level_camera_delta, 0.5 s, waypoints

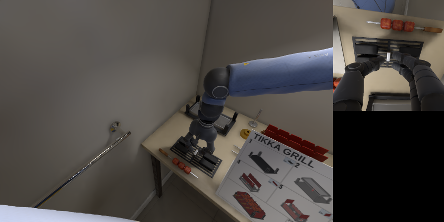R 138 601 382, -4 100 2, -79 -4 61, 18, tips 0 -21 177, 15 19 178, -15 20 178. Base. Camera 662, 0 69 72, 100 0 0

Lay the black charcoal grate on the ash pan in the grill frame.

R500531502500500500491t500505500i500495500m500495500 B500500500
